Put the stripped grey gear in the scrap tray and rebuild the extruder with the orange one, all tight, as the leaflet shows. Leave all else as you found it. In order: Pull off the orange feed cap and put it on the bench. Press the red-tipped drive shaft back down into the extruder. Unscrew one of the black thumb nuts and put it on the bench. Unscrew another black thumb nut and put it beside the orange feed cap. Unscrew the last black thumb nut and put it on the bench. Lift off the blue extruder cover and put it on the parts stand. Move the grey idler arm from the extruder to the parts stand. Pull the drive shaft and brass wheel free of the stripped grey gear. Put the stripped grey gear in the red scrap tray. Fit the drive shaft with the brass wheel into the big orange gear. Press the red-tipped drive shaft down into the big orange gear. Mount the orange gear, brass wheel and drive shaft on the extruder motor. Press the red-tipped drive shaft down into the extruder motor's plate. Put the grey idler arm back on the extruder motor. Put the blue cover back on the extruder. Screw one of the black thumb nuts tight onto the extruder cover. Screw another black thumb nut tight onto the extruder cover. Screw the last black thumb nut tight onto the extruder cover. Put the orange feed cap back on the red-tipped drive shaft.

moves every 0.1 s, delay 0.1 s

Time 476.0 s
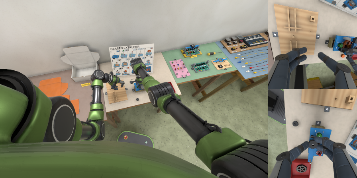C564 R511713357500600504467496594014t500484644i512514645m488516645e530622296 L468708353524597506595476522029t500524645i512477646m488477646e446657260 E513563

R501499498500571501500
R501499498500571502500
R501499498500571502500
R501499498500571502500
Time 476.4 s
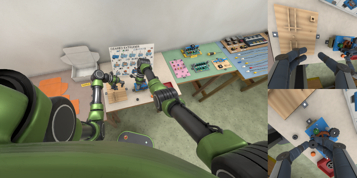C564 R511713357503600503553496585014t500484644i512514645m488516645e539631289 L468708353524597506595476522029t500524645i512477646m488477646e446657259 E513563

R501499499500571502500
R501499499501571502500
R501499499501571502500
R501499499501571502500
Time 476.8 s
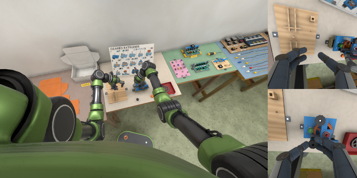C564 R511713357504600501595496530014t500484644i512514645m488516645e543639280 L468708353524597505595476522029t500524645i512477646m488477646e446657259 E513563

R501499499501572501500
R501499499501571501500
R501499499502571501500
R501499499502569501500
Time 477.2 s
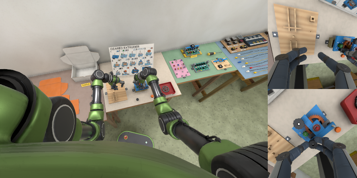C564 R511714357504600497583495444014t500484644i512514645m488516645e545648265 L468708353524597505595476522029t500524645i512477646m488477646e446657260 E513563

R501499500502557501500t500509497i500493498m500492497
R500499500502537501500t500501500i500499500m500499500
Rt500498500i500501500m500501500
R500499499501507500500t500498500i500503500m500503500
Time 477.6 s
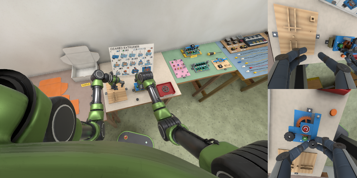C564 R511713358501600497545497411017t500482644i512515646m488517646e544650261 L468708353523597506595476522029t500524645i512477646m488477646e446657260 E513563

hold
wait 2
Rt500500499
hold
R501499499500496500500
